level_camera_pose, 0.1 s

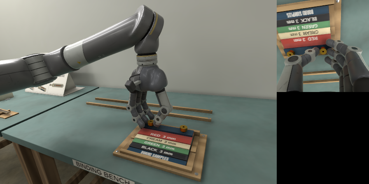R 21 245 459, 1 100 0, -81 1 59, 21, tips 0 -22 176, 30 17 177, 0 22 179, -30 17 177. Base. Camera 302, -3 31 95, 100 8 0
R505561365501600500419501559021t500500500i500500500m500500500r500500500 B500500500

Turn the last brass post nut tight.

R505561365500600500419500559028t500495500i500506500m500503500r500506500
